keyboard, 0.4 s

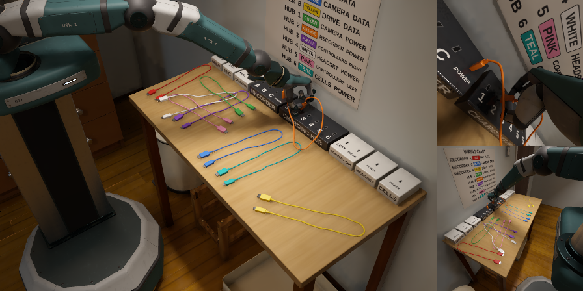R 227 842 1063, 29 92 -24, 85 -13 51, 4, tips 17 33 106, 18 60 110, 6 45 63. Base. Camera 897, -3 68 73, 100 5 0

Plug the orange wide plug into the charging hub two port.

> a6 f3 w8 q1 x4 index 0 1 1
